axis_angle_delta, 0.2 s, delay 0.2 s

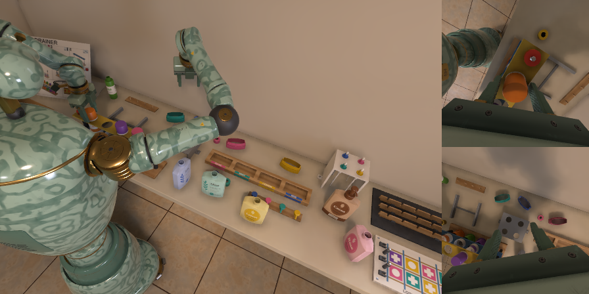R 504 -320 333, 29 10 -95, 30 -95 -1, 62. L 374 70 189, 1 0 -100, 100 3 1, 58. Base. Camera -315 -554 902, 67 7 -74, 18 -98 8

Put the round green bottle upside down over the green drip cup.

right position: 0.0 0.0 0.0; rotation: 0.90 0.32 -0.29 0.1
left position: 0.4 0.2 5.4; rotation: -0.01 -0.01 -1.00 1.0
base: 0.0 0.0 0.0
